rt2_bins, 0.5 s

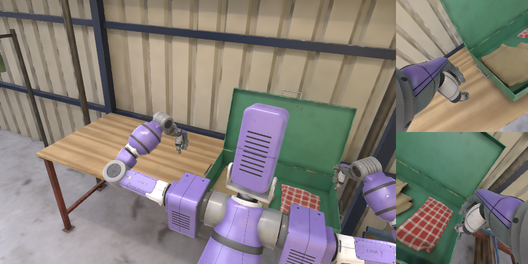R 473 -323 263, 10 10 -99, 99 0 10, 27, tips 15 26 124, 21 68 125, 4 68 125, -13 68 122. L 429 386 264, -1 -10 -99, -99 10 0, 27, tips 15 -26 124, 21 -68 125, 4 -68 125, -13 -69 122. Base. Camera -525 -63 947, 82 31 -48, 38 -92 4

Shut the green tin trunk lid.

0 127 128 128 129 128 128 183 128 128 128 128 128 128 128 128 128 128 128 128 128 128 128 128 128 128 182 128 128 128 128 128 128 128 128 128 128 128 128 156 182 141
